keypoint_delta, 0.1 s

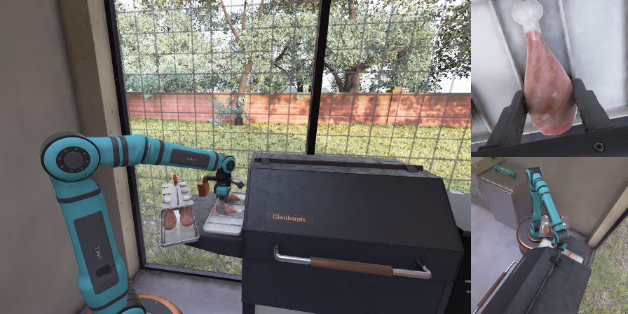R -53 501 913, -1 100 1, -16 0 -99, 50. Base. Camera 1380, 0 26 97, 100 -1 0

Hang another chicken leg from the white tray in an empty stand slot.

R500500500500500495501500504 B500500500
